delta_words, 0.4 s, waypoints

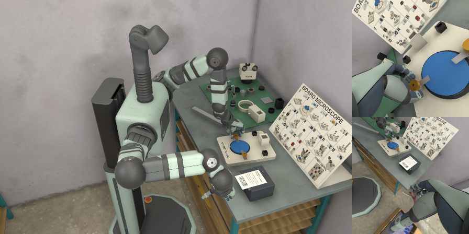R 100 955 715, -46 88 15, 83 35 44, 81, tips 13 -10 103, 18 89 104, 3 90 105, -11 90 102. L 264 1167 1241, -2 100 -1, -92 -2 -40, 31, tips 13 -17 105, 20 -61 105, 5 -61 105, -9 -33 55. Base. Camera 1209, -2 64 77, 100 4 0

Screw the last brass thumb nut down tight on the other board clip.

R away 1 tipaway 0t500500500i500500500m500500500r500500500 L away 1 tipaway 1 ccw 51 open 1t500500500i500500500m500499500r500499500 B500500500
